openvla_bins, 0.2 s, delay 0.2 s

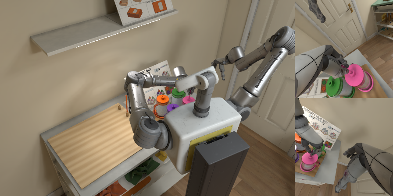R 464 -161 1645, -1 77 64, -42 -58 69, 104, tips 9 -10 133, 25 112 135, 7 113 135, -11 113 131. L 298 -40 1728, 2 75 66, -76 44 -48, 0, tips 17 -42 134, 26 -57 136, 7 -54 135, -11 -45 66. Base. Camera 1320, 1 -76 -64

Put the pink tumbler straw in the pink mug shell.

128 128 128 128 128 128 255 128 128 128 128 128 128 128 128 128 128 128 128 128 132 132 128 128 128 0 128 128 128 128 128 128 128 128 128 128 128 128 128 128 128
